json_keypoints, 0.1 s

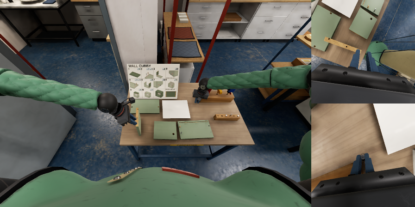R 728 -348 43, 0 0 -100, 21 98 0, 12. L 447 122 239, 2 -44 -90, -97 -23 9, 20. Base. Head 0 54. Camera 136 0 857, 57 0 -82, 0 -100 0
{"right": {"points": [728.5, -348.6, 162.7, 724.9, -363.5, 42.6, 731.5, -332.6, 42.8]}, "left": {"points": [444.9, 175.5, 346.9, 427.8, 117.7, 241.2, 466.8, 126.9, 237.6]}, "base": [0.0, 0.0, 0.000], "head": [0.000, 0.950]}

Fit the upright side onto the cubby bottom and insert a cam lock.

{"right": {"points": [728.7, -349.0, 162.4, 726.4, -358.2, 42.3, 730.6, -338.6, 42.4]}, "left": {"points": [461.0, 162.1, 359.8, 438.1, 125.3, 244.9, 489.6, 117.8, 248.9]}, "base": [0.1, -0.1, 0.000]}
